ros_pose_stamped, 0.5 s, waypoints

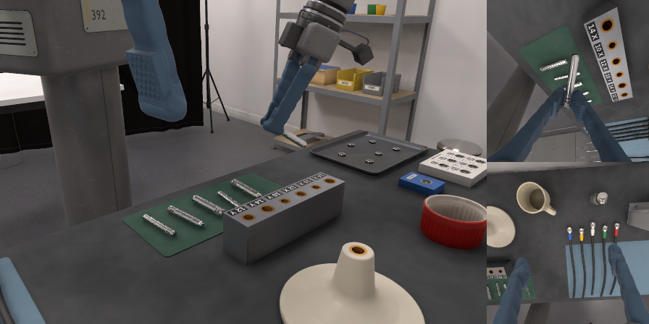R 449 -512 273, 0 0 -100, -37 -93 0, 124. L 430 -51 147, -35 -19 -92, 45 -89 1, 10. Camera 598 -641 325, -32 87 -37, 94 35 1
right_pose: {position: {x: 0.4491, y: -0.5115, z: 0.2733}, orientation: {x: -0.983, y: 0.186, z: 0.000, w: 0.000}}
right_gripper: {position: 0.1240}
left_pose: {position: {x: 0.4301, y: -0.0512, z: 0.1473}, orientation: {x: 0.953, y: 0.228, z: -0.195, w: 0.052}}
left_gripper: {position: 0.0103}

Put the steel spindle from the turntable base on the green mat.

right_pose: {position: {x: 0.4491, y: -0.5114, z: 0.2734}, orientation: {x: -0.983, y: 0.186, z: 0.000, w: 0.000}}
left_pose: {position: {x: 0.3897, y: 0.0039, z: 0.1055}, orientation: {x: 0.998, y: -0.045, z: -0.043, w: 0.001}}
left_gripper: {position: 0.0004}
